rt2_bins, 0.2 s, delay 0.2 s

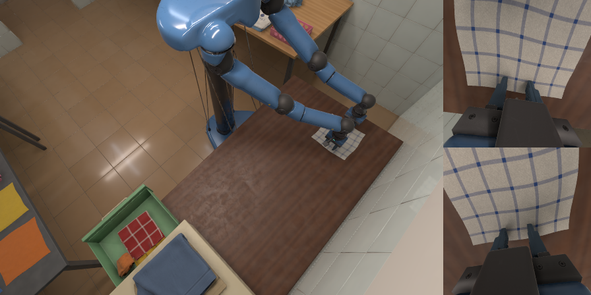R 659 -20 17, 1 3 -100, 98 -18 0, 43. L 689 152 18, 0 -4 -100, -98 19 -1, 40. Base. Camera 551 -777 1232, -30 30 -90, 82 57 -8

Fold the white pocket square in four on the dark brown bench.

0 128 128 127 128 128 128 139 128 128 125 128 128 128 146 128 128 128
